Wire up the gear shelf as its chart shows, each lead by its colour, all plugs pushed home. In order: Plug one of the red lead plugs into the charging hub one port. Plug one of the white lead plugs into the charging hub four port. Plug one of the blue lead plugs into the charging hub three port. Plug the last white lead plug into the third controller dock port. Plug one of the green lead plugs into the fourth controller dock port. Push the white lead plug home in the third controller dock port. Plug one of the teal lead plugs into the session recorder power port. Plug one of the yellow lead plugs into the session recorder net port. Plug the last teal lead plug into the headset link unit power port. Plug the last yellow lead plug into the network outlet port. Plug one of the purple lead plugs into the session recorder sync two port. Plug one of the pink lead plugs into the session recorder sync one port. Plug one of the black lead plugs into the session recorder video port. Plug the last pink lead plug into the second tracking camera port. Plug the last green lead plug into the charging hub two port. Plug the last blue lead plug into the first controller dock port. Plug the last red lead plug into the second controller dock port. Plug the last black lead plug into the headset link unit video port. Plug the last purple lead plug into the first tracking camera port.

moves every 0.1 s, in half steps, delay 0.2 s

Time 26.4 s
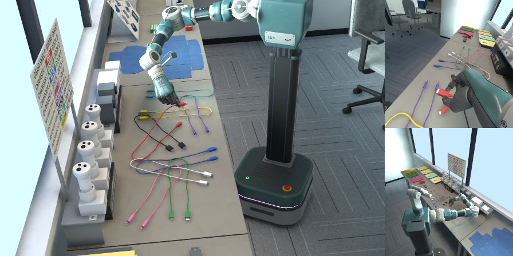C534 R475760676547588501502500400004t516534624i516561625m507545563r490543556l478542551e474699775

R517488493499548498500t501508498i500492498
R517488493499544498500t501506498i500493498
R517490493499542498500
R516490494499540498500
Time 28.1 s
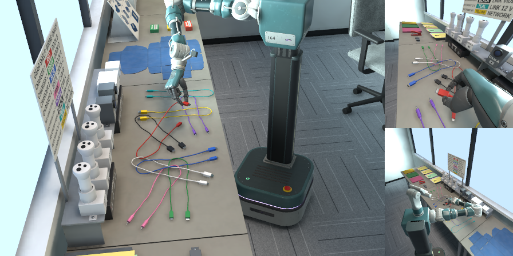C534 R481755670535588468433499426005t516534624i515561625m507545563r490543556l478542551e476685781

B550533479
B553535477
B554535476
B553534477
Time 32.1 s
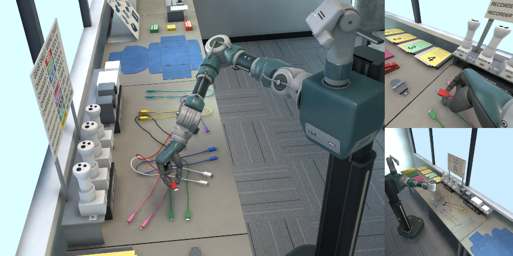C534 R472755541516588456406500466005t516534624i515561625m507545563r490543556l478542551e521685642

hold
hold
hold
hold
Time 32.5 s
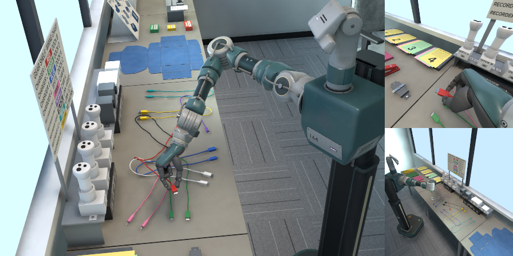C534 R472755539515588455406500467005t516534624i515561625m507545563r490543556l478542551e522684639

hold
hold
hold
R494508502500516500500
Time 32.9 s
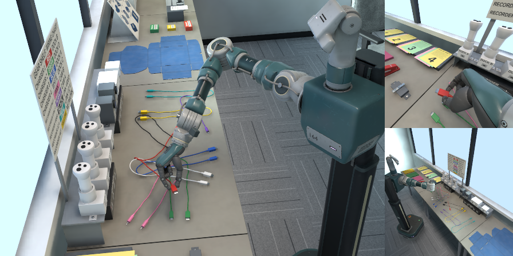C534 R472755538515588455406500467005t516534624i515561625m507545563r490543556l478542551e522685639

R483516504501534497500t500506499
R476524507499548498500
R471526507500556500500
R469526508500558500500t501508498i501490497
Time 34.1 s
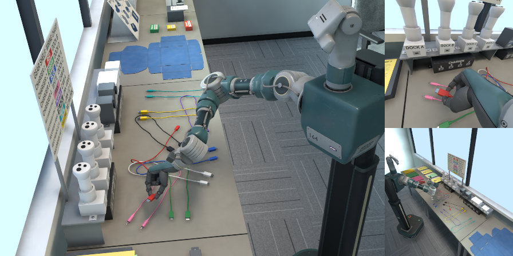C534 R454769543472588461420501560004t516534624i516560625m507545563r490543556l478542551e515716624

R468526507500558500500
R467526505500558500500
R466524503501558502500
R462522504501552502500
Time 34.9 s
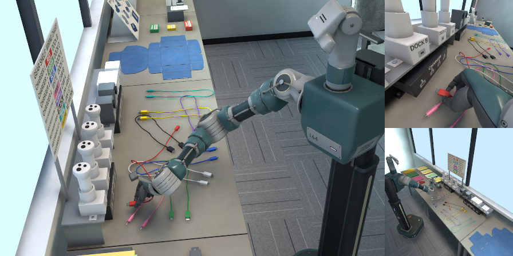C534 R437780546452588495489500599004t516534624i516560625m507545563r490543556l478542551e508735591

R489500498t501506499i501493498
R497498499
R500498500498500501500
hold
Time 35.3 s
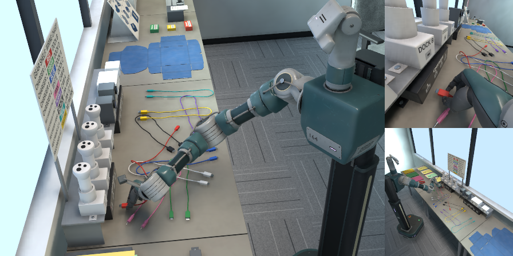C534 R431782546451587499496499600005t516533624i516561625m507545563r490543556l478542551e506735585

hold
R490498499499498503500
R478498500
R480498499499498503500
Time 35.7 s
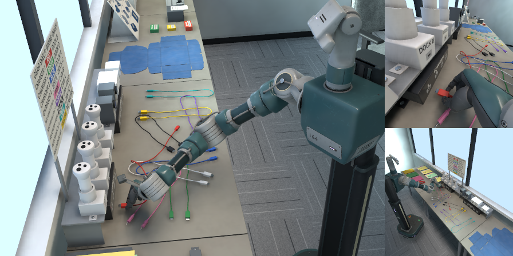C534 R431782546451587498496500600005t516533624i516561625m507545563r490543556l478542551e506735586

R489498498
R496498498
hold
R502498499
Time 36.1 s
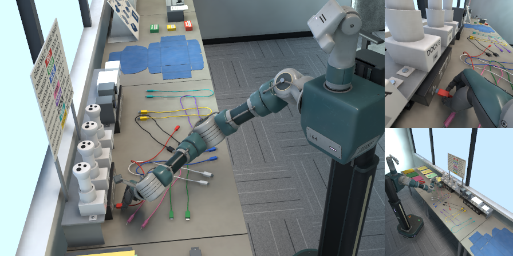C534 R427782546450586497495500600005t516533624i516561625m507545563r490543556l478542551e506734584

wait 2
R502498499500498500500
R500498500501496502500
R496498501
R493498500
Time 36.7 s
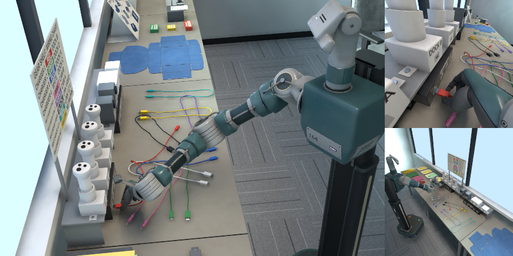C534 R426782546450586497494500600005t516533624i516561625m507545563r490543556l478542551e505734584

R496498498500506500500
R499498498500512500500t501508498i501492498
R499498498500510500500t502510497i501490497
Rt502512496i501488496
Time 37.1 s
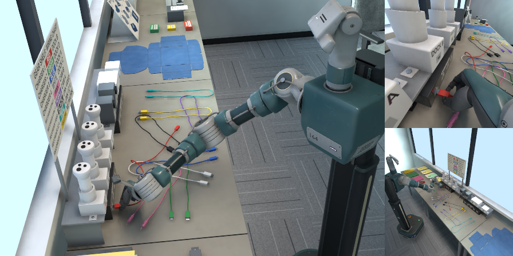C534 R425782546449586498496500600005t516533624i516561625m507545563r490543556l478542551e505734583

Rt503513495i502486495
Rt503514495i502484494
Rt504519493i504480492
R498496497499508498500t505524490i505476489
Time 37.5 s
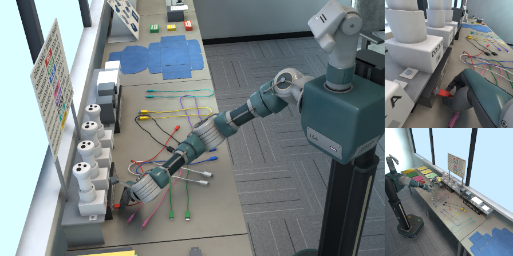C534 R425782546450586500499500600004t515534624i515561625m507545563r490543556l478542551e505734581

R492496496499514496500t505525490i505475489
R489496495499510496500t505526490i505475489
R491496497
R492496498
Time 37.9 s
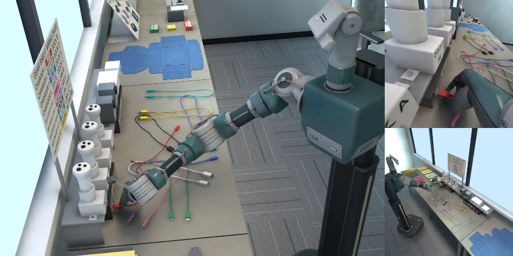C534 R424782545452588502505500600003t515534624i516560625m507545563r490543556l478542551e504734577

R493498500
R494498499501500502500
hold
Rt506526489i505473488
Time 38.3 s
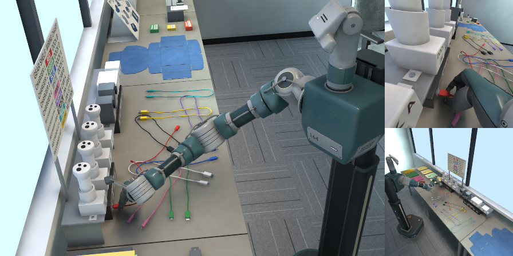C534 R424781545453588503506500600003t514535624i515561625m507545563r490543556l478542551e503733576

R491498501498502501500t507527488i506472487
R488498501500504500500
R488496501499506498500
R488496501499506498500
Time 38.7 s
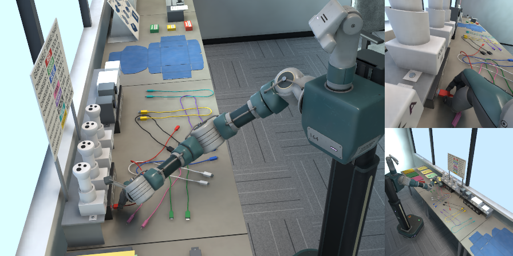C534 R423781545453588504507500600003t514535624i515561625m507545563r490543556l478542551e503733575

R490498499
R490498499498504501500
R490496499499504503500
R490496499499504503500
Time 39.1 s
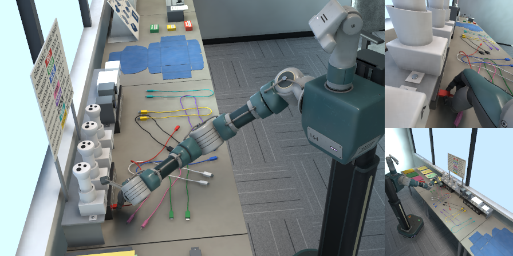C534 R422781545455589505511500599002t513536623i515561625m507545563r490543556l478542551e502732572

hold
Rt511526488i506471486
hold
hold
R497498499500500500500t507515495i503483494
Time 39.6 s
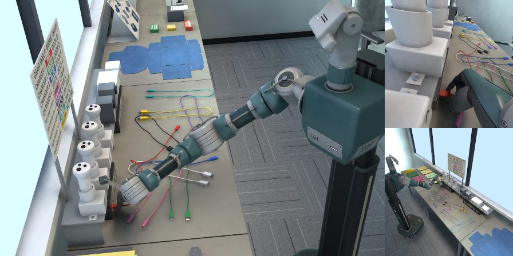C534 R422781545455589506513500599002t512536623i515561625m507545563r490543556l478542551e502731570

R503498501t500501500i500498500
R504498499t500499500i500501500
R507496500t500499500i500501500
R517484503500496500500t500498500i500501500
R532470508500490500500t500498500i500502500e502500547
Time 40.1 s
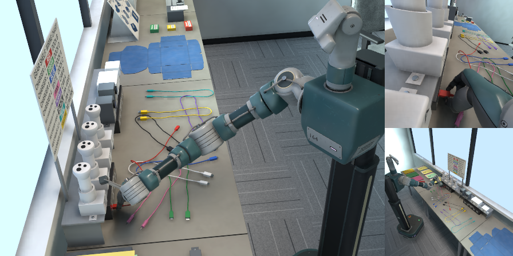C534 R422781545455589506513500599004t511535623i515563626m507545563r490543556l478542551e502732571

R550460517501476502500t501492500i500506499m500500502r500499502l500499501e512502586
R561462527501462502500t502492501i500504500m500500504r500500504l501498505e521500614
R563470533500452500500t503494501i500503500m500500506r500499504l500499504
R558478533499446498500m499500506r500497504l500499503
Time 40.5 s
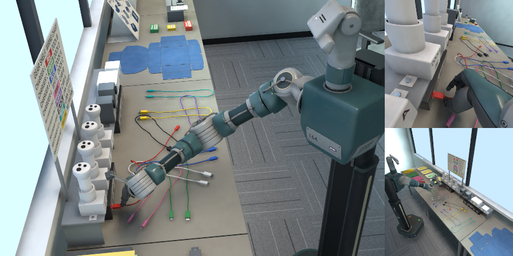C534 R428776547454589502504500600009t512531623i515566625m507545563r490543556l478541551e503732582

R553486532500444500500m499499504r500497504l500500502
R550490532500444500500t501499500m500500502r500499504
R547492531500442500500m500500502r500501504l501500502
R547492531500442500500m500500502r500500502e533404603
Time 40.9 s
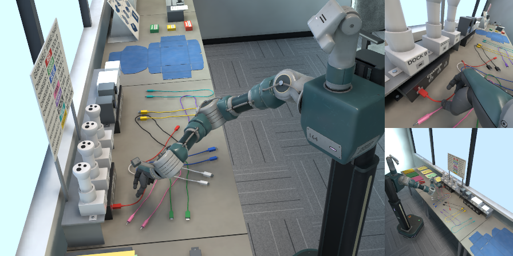C534 R440771553457589485467500594016t514525624i515569625m506544570r490540562l478540556e510728608

R547494531500444500500m500500502r500500502l500500502
R547496531500444500500m500500502l500500502
R546496532502442499500
R546496532502442499500
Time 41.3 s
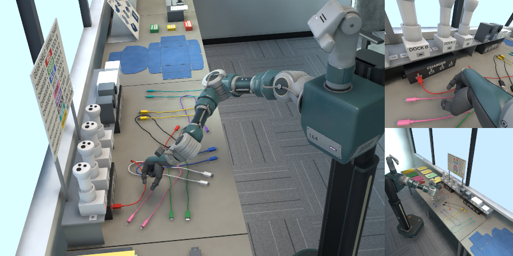C534 R450770560467589469431500572017t515525624i515569625m506544572r490540565l479540558e517709630

R546498529499444498500m500500501
R546498529497444499500
R544498530500442500500
R544500530500442500500
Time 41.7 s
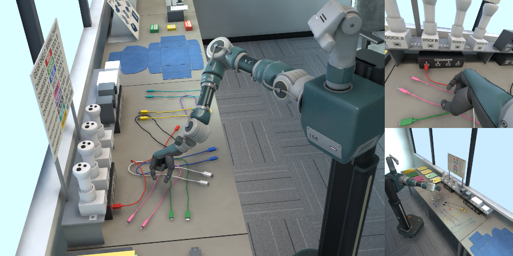C534 R461770566483589458407500538017t515525624i515569625m506544573r490540566l478540559e522682639

R542500527499446498500
R541500525499450498500
R534500523500458500500
R527502518502466499500
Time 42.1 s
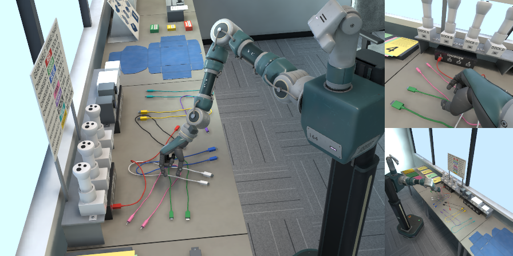C534 R470770573502589455400500497017t515525624i515569625m506544574r490540566l478540559e527667640

R523502513502472499500
R521500510500474500500
R525498512500468500500e536534522
R534500518500454500500e531532518
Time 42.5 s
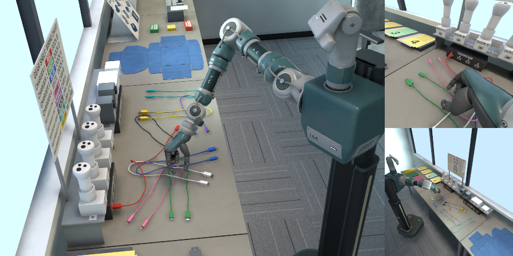C534 R477770578514589457404501470017t515525624i515569625m506544574r490540566l478540559e536670646

R542500523500446500500
R544500526500444500500
R544502526500444500500
R543506524500442500500
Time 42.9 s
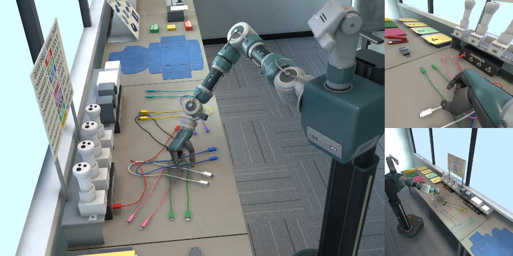C534 R484771582527589463418501442017t515525624i515569625m506544574r490540566l478540559e543677650

R542514523499446498500
R536524522499452498500
R527530516500464500500
R517530508500480500500
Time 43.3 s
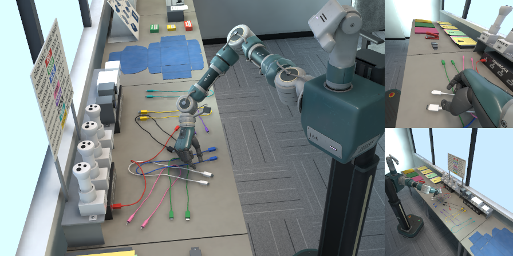C534 R494772588539589477448500414017t515525624i515569625m506544574r490540566l478540559e541679649

R509524503502492499500
R503516501
hold
R502500499500500500500
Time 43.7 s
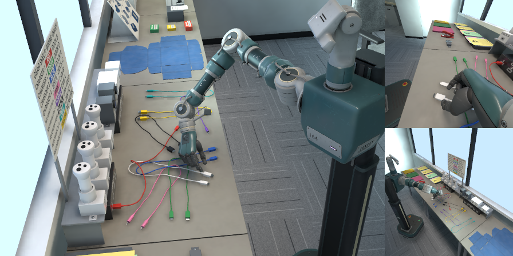C534 R498778591543589484464500407017t515525624i515569625m506544574r490540566l478540559e537681647

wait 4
R502500499
hold
hold
hold
R508506497500494500500
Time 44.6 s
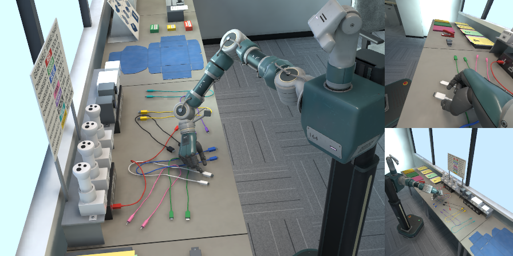C534 R498780591543589484465501406017t515525624i515569625m506544574r490540566l478540559e536681647

R512514497500488500500
R514524496
R512528497
R511524498
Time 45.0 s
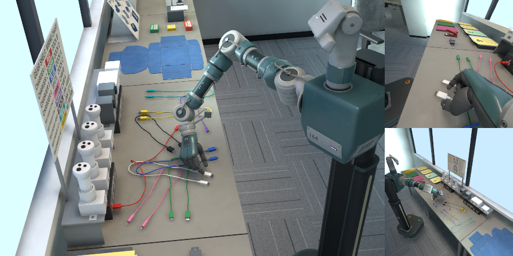C534 R499782591544589486469501405017t515525624i515569625m506544574r490540566l478540559e534682646

R506516498
R503508498
hold
hold
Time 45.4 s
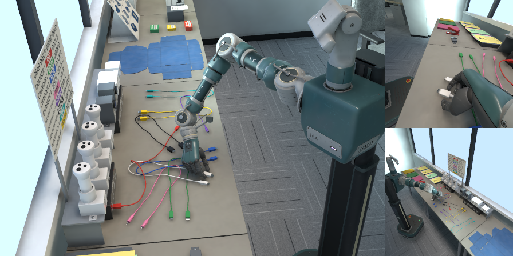C534 R500787591544589486470501405017t515525624i515569625m506544574r490540566l478540559e532683645

R502500499t500502500i500497500
R502502499t500505500i500495500
Ri500495500
R502502499i500495500
Rt499505500i500495500
Rt499504500i500494500
